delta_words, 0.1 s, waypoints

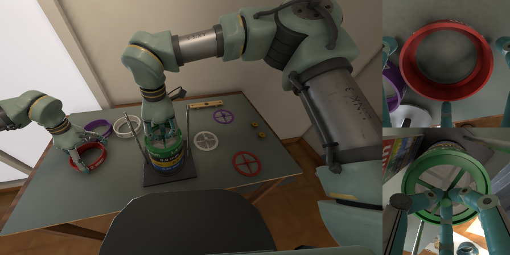R -90 349 295, 0 100 0, 24 0 -97, 9, tips 0 -13 145, 10 6 146, -12 7 146. L -420 484 306, 0 100 0, 41 0 -91, 138, tips 0 77 147, 66 -38 147, -67 -38 146. Base. Head -3 47. Camera 538, 0 73 68, 100 0 0

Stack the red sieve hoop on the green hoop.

R down 10 near 1 close 1t500518489i475488482m525485482 L down 6 tipaway 0 close 1t500500500i500500499m501500500 B500500500 E499500
